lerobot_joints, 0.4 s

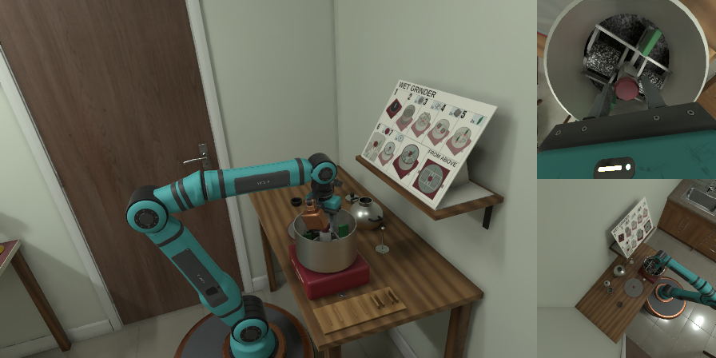R joints -18 -27 119 0 88 134, 367 99 209, 0 0 -100, 90 -44 0, 50. Camera 385 -924 926, -16 88 -45, 99 12 -12
{"j1.pos": -17.8, "j2.pos": -26.8, "j3.pos": 119.3, "j4.pos": 0.1, "j5.pos": 87.6, "j6.pos": 133.9, "grip.pos": 45}

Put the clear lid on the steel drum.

{"j1.pos": -23.9, "j2.pos": -25.7, "j3.pos": 112.4, "j4.pos": -0.3, "j5.pos": 93.0, "j6.pos": 136.9, "grip.pos": 45}
